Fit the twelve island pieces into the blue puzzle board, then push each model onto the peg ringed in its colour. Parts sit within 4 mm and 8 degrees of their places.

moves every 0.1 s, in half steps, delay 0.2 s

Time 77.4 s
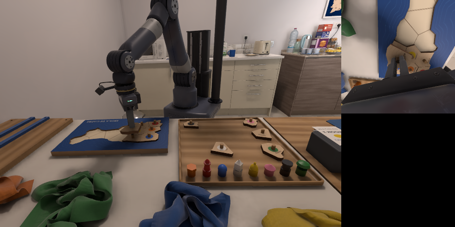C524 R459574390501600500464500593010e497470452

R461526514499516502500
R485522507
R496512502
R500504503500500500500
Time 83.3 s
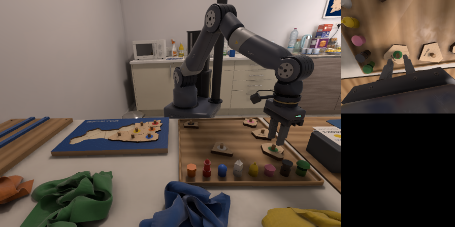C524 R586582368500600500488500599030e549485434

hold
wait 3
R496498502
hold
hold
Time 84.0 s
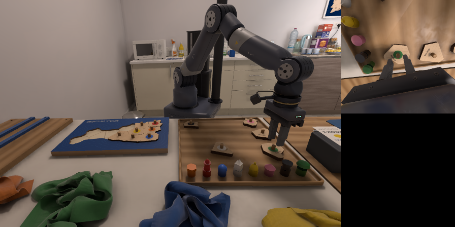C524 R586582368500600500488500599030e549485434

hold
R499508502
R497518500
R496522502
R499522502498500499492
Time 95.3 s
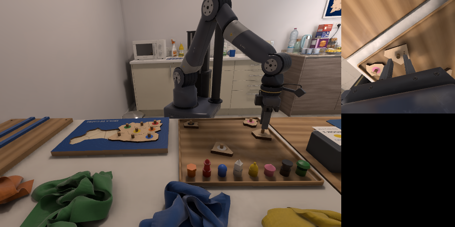C524 R589582395500600500469500405030e549473450

R497524500500500500493
R497516500
R499510502
hold
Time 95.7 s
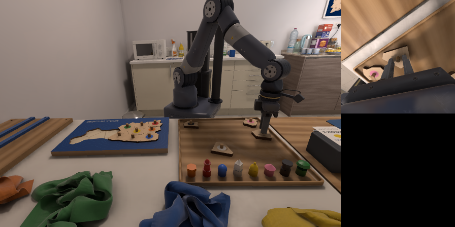C524 R589587395499600500469500405023e550475448

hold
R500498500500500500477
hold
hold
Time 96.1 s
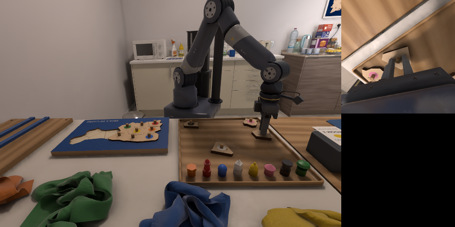C524 R590588395500600500469500405019e551476447

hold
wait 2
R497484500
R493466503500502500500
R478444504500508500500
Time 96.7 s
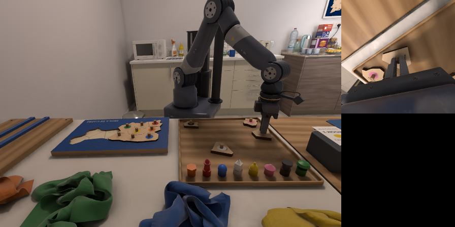C524 R590588395499600500469500405010e551476447

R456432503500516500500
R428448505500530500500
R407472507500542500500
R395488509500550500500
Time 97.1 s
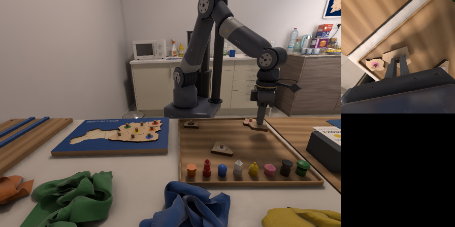C524 R583576395500600500461500408012e545471452

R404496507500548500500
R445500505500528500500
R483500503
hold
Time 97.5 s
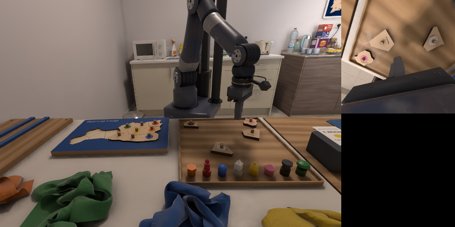C524 R562574396501600500432500427000e534466458

R499498502500500500530
R504490501
R510482500
R533480499500496500500
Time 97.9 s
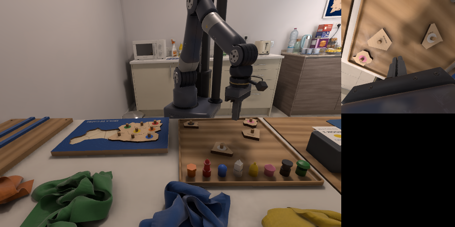C524 R562574396500600500431500428007e533465459

R557484499500492500500
R567504499500490500500
R563524498500488500500
R546538498500490500500
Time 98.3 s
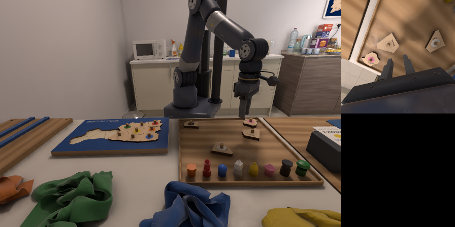C524 R571571396500600500434500425030e536466459

R523542499500494500500
R509536501500496500500
R502524501
R499510502
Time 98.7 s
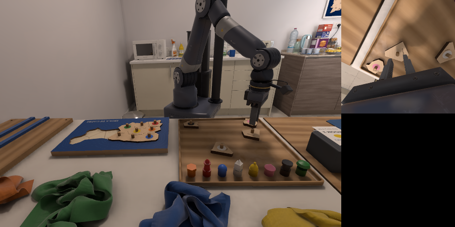C524 R580579395499600500439500421030e542470453

hold
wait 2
R499504502
R499508502
R499510502
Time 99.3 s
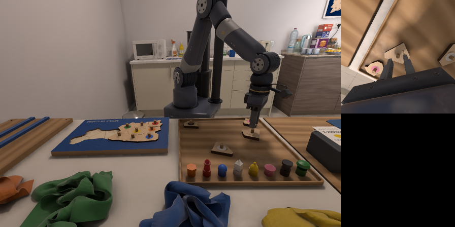C524 R580581396500600500439500421030e544471452

R499510502498500499500
R499510502
R499510502
R497510500
